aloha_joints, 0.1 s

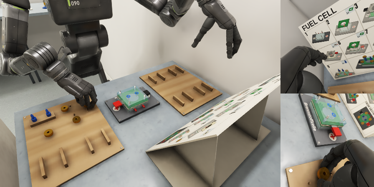R joints 11 25 -15 116 42 -81 -17, 407 -161 16, 0 1 -100, 71 70 0, 20, tips 15 27 124, 24 63 125, 6 61 126, -10 40 66, -21 39 59. L joints 66 23 -36 81 24 -100 43, 618 224 235, 0 0 -100, -94 -33 0, 96, tips 15 12 123, 21 -106 124, 4 -106 125, -13 -107 122, -28 -105 102. Torso joints 356. Base. Camera 889 -249 446, -63 45 -64, 56 83 3
[1.149, 0.398, -0.628, 1.418, 0.427, -1.749, 0.754, 1.00, 0.015, 0.012, 0.123, 0.021, -0.106, 0.124, 0.004, -0.106, 0.125, -0.013, -0.107, 0.122, -0.028, -0.105, 0.102, 0.196, 0.439, -0.253, 2.018, 0.731, -1.420, -0.293, 0.21, 0.015, 0.027, 0.124, 0.024, 0.063, 0.125, 0.006, 0.061, 0.126, -0.010, 0.040, 0.066, -0.021, 0.039, 0.059, 0.356, 0.000, 0.000, 0.000]

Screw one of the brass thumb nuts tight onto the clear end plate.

[1.149, 0.398, -0.628, 1.418, 0.427, -1.749, 0.754, 1.00, 0.015, 0.012, 0.123, 0.021, -0.106, 0.124, 0.004, -0.106, 0.125, -0.013, -0.106, 0.122, -0.028, -0.105, 0.102, 0.196, 0.439, -0.253, 2.018, 0.731, -1.420, -0.294, 0.03, 0.016, 0.038, 0.122, 0.023, 0.058, 0.124, 0.006, 0.058, 0.124, -0.010, 0.040, 0.063, -0.021, 0.039, 0.057, 0.356, 0.000, 0.000, 0.000]
